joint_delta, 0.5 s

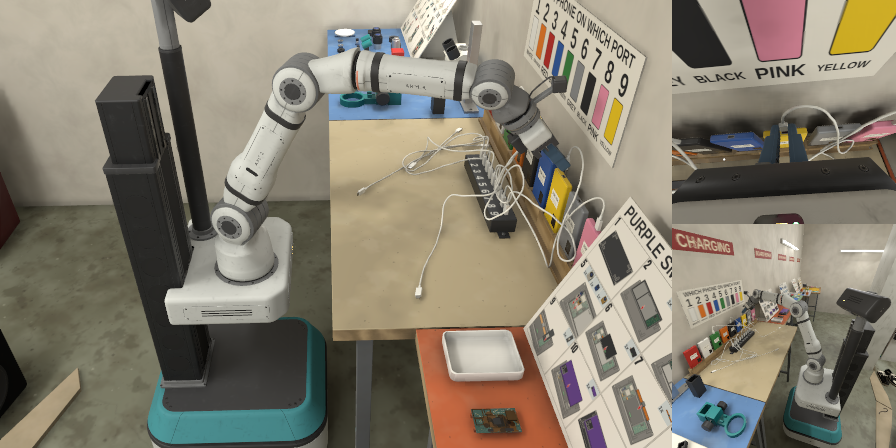R joints 20 21 69 17 49 -26, 733 -189 195, 70 -1 -71, -1 -100 1, 11. Torso joints 236. Base. Camera 281 -1175 772, 1 81 -59, 100 -2 -1

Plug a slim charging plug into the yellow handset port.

R500500508502493498489 B500500500
